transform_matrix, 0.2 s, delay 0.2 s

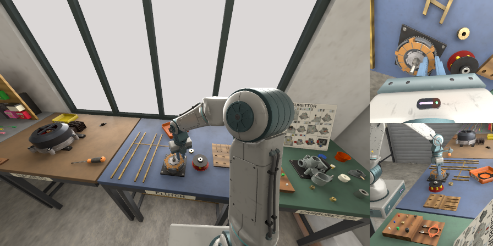R 448 191 57, 0 0 -100, 41 -91 0, 18. Base. Camera 10 153 618, 80 3 -60, 4 -100 0
matrix: 0.910 0.414 0.001 0.448 0.414 -0.910 -0.003 0.191 0.000 0.003 -1.000 0.057; gripper: 0.018
base: 0.000 0.000 0.000

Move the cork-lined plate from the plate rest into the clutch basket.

matrix: 0.910 0.415 -0.001 0.448 0.415 -0.910 -0.002 0.191 -0.002 0.002 -1.000 0.056; gripper: 0.033
